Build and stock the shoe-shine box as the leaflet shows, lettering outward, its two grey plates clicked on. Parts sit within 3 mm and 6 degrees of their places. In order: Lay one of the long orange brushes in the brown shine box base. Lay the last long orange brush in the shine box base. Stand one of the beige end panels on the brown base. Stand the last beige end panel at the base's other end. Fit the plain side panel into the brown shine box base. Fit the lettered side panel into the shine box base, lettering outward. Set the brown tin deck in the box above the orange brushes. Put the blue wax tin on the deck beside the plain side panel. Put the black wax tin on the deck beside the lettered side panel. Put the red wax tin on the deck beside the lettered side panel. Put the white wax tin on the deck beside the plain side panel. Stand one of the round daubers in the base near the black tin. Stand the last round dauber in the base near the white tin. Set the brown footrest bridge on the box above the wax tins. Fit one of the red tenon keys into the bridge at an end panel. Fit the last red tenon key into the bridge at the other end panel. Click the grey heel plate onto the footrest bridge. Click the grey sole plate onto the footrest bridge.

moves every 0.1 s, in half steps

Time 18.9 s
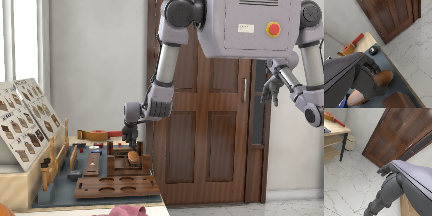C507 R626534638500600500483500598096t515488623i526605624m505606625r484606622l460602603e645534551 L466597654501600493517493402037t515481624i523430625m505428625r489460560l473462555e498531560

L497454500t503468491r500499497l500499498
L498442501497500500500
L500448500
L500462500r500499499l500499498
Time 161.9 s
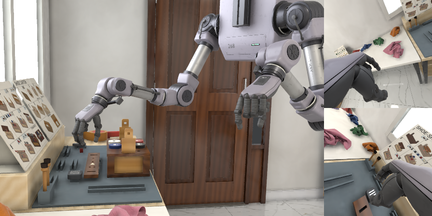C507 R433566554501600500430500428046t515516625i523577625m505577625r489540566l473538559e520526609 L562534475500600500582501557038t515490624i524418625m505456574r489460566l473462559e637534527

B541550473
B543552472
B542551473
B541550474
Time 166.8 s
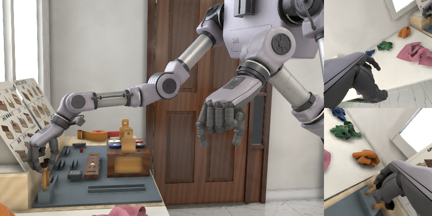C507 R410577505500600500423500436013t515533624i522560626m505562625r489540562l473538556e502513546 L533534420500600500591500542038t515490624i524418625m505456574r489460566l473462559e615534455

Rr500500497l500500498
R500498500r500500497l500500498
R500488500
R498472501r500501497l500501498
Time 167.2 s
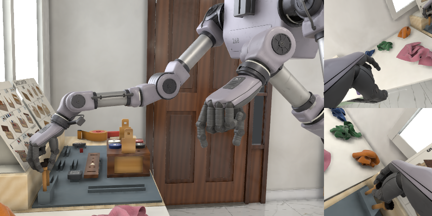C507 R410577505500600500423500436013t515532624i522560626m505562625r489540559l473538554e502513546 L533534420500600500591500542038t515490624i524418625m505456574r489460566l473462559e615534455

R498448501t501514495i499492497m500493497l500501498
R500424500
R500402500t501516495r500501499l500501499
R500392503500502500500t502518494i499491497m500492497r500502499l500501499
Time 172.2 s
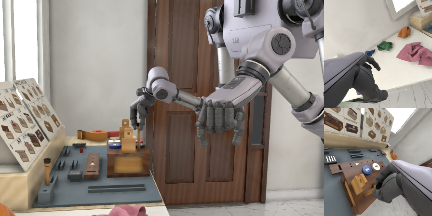C507 R477557580500600501435500576014t515532624i522560626m505562625r488543556l472540551e567536581 L533534420500600500591500542038t515490624i524418625m505456574r489460566l473462559e615534455

R500550500
R500564500
R502562499
R503554500t502517495i499491497m500492497
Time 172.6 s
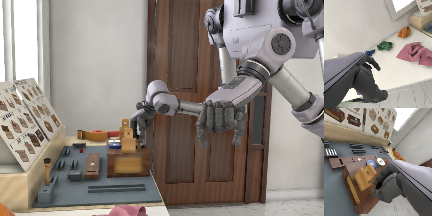C507 R478570580501600501435500576014t515532624i522559626m505562625r488543556l472540551e571536582 L533534420500600500591500542038t515490624i524418625m505456574r489460566l473462559e615534455

R500536500t502519493i499490496m500491496
R500522500
R500510500
Rt502514496i500493498m500493498
Rt502517495i499492497m500492497
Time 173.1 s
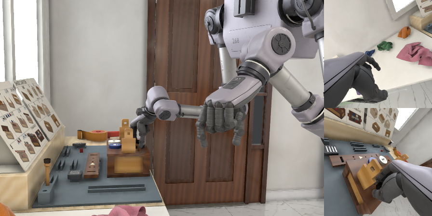C507 R477574580500600501435499576014t515532624i522560625m505562625r488543556l472540551e572535582 L533534420500600500591500542038t515490624i524418625m505456574r489460566l473462559e615534455

Rt502519494i499491497m500491497
Rt502515495i499492497m500492497
Rt501505499i500498499m500497499
Rt500499500i500501500m500501500
hold
R500500500t500499500i500501500m500501500
Ri500501500m500501500
Rt500497500i500503500m500503500
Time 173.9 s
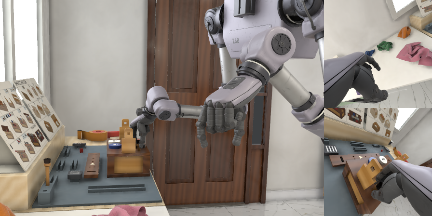C507 R478574580500600501435500576018t515530624i522561625m505564625r488543556l472540551e572535583 L533534420500600500591500542038t515490624i524418625m505456574r489460566l473462559e615534455

Rt500494500i501507500m500506500r500499503l500499502
Rt500496500m500504500r500499505l500499504
Rt501500500i500502500m500499500r500499505l500499504
R500492500t500499500i500503500m500501500r500499505l500499505
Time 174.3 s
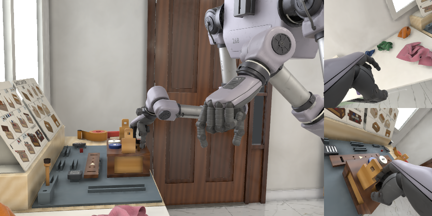C507 R478574580500600501435500576027t515526624i522567625m505569625r488542560l473539554e572535583 L533534420500600500591500542038t515490624i524418625m505456574r489460566l473462559e615534455

R502480499t500495500i501506500m500505500r500499505l500499504
R500458500t500491500i501509500m500509500r500499504l500499504
R500434500t500492500i501508500m500508500r500499503
R492418493500496500500
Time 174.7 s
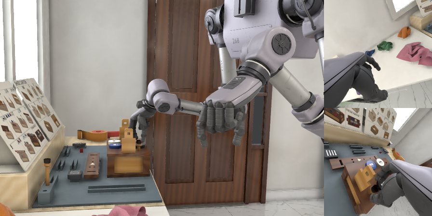C507 R478565580500600501435500576042t515519624i523576625m505576625r489540565l473538559e571536582 L533534420500600500591500542038t515490624i524418625m505456574r489460566l473462559e615534455

R482412484500492500500
R464430467500484500500
R443456451500476500500
R429478436500470500500
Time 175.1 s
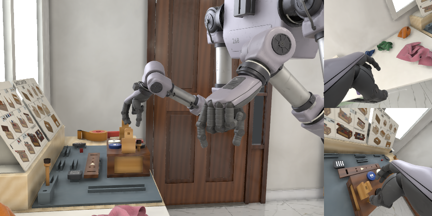C507 R470550573500600501427499568046t515517624i523578625m505578625r489540566l473538559e560537574 L533534420500600500591500542038t515490624i524418625m505456574r489460566l473462559e615534455

R421496430500468500500
R421510430500466500500
R420516428500466500500
R420520428498466501500
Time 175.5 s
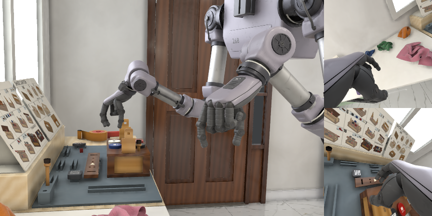C507 R453551558501600501412500548046t515517624i523578625m505578625r489540566l473538559e546536563 L533534420500600500591501542038t515490624i524418625m505456574r489460566l473462559e615534455

R420522428498466501500
R422524431498466501500
R421524430498466501500
R422526431498466501500
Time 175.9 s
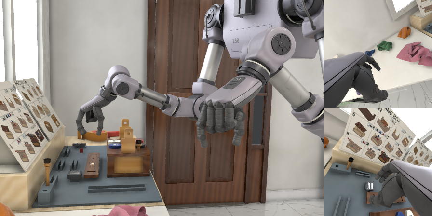C507 R435556543501600501403500524046t515517624i523578625m505578625r489540566l473538559e533533557 L533534420500600500591501542038t515490624i524418625m505456574r489460566l473462559e615534455

R421528430498466501500
R422528431498468501500
R422528431498468501500
R429526436498470501500
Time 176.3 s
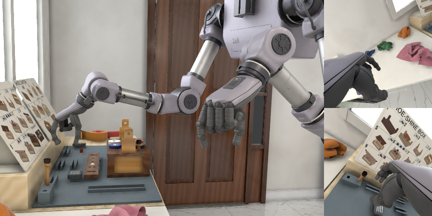C507 R418561527501600501400501499046t515517624i523578625m505578625r489540566l473538559e519526551 L533534420500600500591501542038t515490624i524418625m505456574r489460566l473462559e615534455

R438522447498474501500
R454518462498480501500
R473514476498488501500
R488508489498494501500
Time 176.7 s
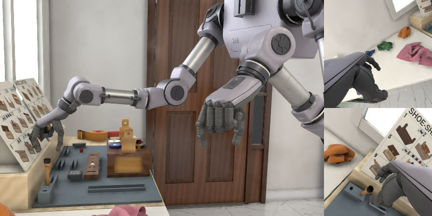C507 R408565518501600500401501484046t515517624i523578625m505578625r489540566l473538559e509519547 L533534420499600500591501542038t515490624i524418625m505456574r489460566l473462559e615534455

hold
hold
hold
hold
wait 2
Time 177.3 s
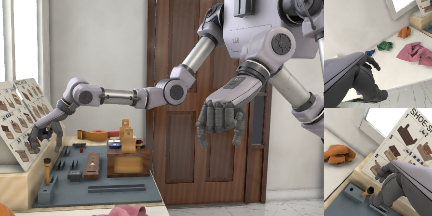C507 R407565518500600500402500483046t515517624i523578625m505578625r489540566l473538559e508518547 L533534420500600500591500542038t515490624i524418625m505456574r489460566l473462559e615534455

R500508500t500504500i500497500m500497500
R500516500t500507500i500495500m500495500
R500526500m500495500
R499532498t500505500i500495500m500495500
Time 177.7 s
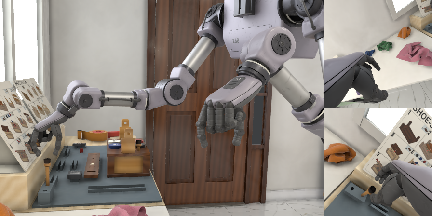C507 R407569518500600500401500483036t515522624i523573625m505574625r489540566l473538559e508518547 L533534420500600500591500542038t515490624i524418625m505456574r489460566l473462559e615534455

R500534500t500504500i500495500m500495500
R500530500t500504500i500495500m500495500
R500526500t500504500i500495500m500495500
R500520500t500504500i500495500m500495500
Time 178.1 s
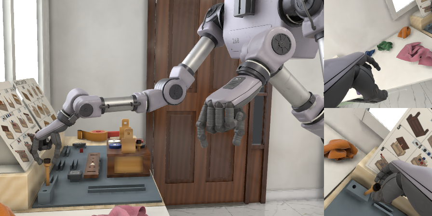C507 R407575518500600500401500483027t515526625i522568625m505568625r489540566l473538559e508518547 L533534420500600500591500542038t515490624i524418625m505456574r489460566l473462559e615534455

R500514500t500505500i500495500m500495500
R500510500t500505500i500495500m500495500
Rt500504500i500495500m500495500
Rt500501500i500499500m500499500
